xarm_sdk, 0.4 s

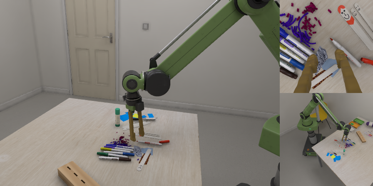R 408 668 791, -4 -11 -99, 22 -97 10, 36. Camera -260 1085 1278, 79 -50 -34, -52 -85 3
arm.set_servo_cartesian([408.5, 668.2, 790.9, 174.3, 3.8, 12.2])
arm.set_gripper_position(320)

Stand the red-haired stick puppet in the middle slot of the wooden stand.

arm.set_servo_cartesian([484.0, 630.9, 787.7, 178.6, 7.7, 39.1])
